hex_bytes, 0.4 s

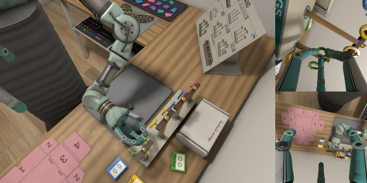R -290 254 167, 0 100 0, 87 0 50, 142, tips 0 -82 147, 71 41 147, -71 41 147. L -8 573 154, 76 10 -65, 59 -53 61, 23, tips 0 20 146, 16 -9 146, -17 -10 146. Base. Camera 690, -3 86 52, 100 3 0

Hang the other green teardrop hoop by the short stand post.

800800800800800800000800800800800800800800800800800800800800800800D0C8008508118557D68197A77CD81D800800800
